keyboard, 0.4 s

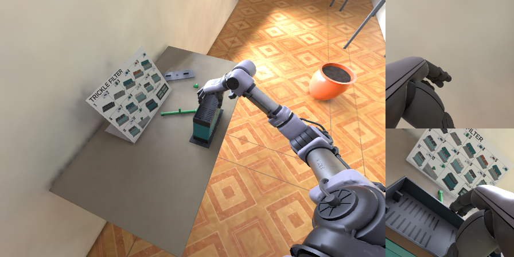R 81 612 533, -1 100 -1, -93 0 37, 75, tips 15 3 125, 25 93 126, 5 93 126, -12 43 55, -28 40 51. L -530 507 -125, -36 93 5, 83 34 -45, 96, tips 15 12 123, 26 -105 124, 5 -106 125, -16 -106 122, -40 -102 103. Base. Head -46 57. Camera 1577, 0 84 54, 100 0 0

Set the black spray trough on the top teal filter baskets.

R> f1 z3 thumb -2 -25 1 index 1 12 -1 middle 0 14 1
